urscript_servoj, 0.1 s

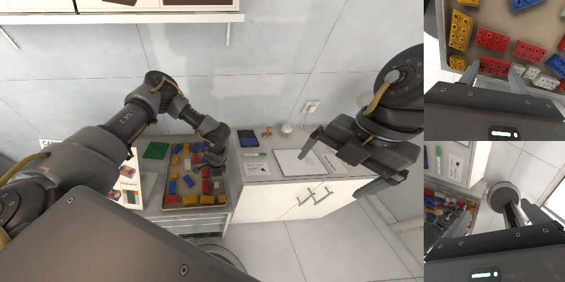R joints 136 24 -102 128 -68 37 -133, 382 -145 404, 0 0 -100, -51 -86 0, 110. L joints 91 17 -123 110 -58 -10 121, 439 149 53, 0 0 -100, 86 52 0, 62. Torso joints 747. Base. Camera 125 32 683, 63 27 -73, 39 -92 0
servoj([2.3678, 0.4211, -1.7853, 2.2329, -1.1949, 0.6440, -2.3255]) # right
rq_move(0) # right
servoj([1.5903, 0.2991, -2.1493, 1.9162, -1.0201, -0.1675, 2.1059]) # left
rq_move(110) # left
set_torso([0.747])
set_base([0.000, 0.000, 0.0000])

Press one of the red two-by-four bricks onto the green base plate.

servoj([2.3570, 0.4171, -1.7895, 2.2354, -1.1916, 0.6305, -2.3215]) # right
servoj([1.6198, 0.3349, -2.1528, 1.9332, -1.0203, -0.1464, 2.1242]) # left
rq_move(136) # left
set_torso([0.752])
set_base([0.000, 0.000, 0.0003])
